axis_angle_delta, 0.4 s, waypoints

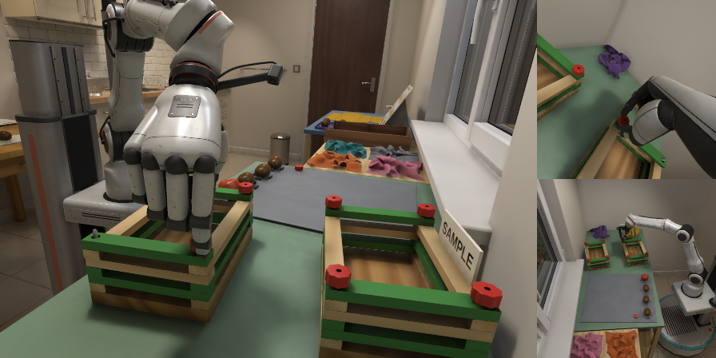R 531 -541 132, 1 0 -100, 19 -98 0, 9, tips 16 45 176, 27 88 178, 9 64 99, -14 59 88, -31 57 79. Base. Camera 689 -908 347, -18 93 -32, 98 20 4

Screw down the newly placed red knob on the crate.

position: -0.1 0.1 0.0; rotation: 0.65 0.51 -0.56 0.1; gripper: 1.1; thumb: 0.8 -0.3 -0.1; index: -0.6 0.3 -0.1; middle: 0.0 0.0 -0.1; ring: 0.0 0.0 0.0; little: 0.0 0.1 -0.1
base: 0.0 0.0 0.0
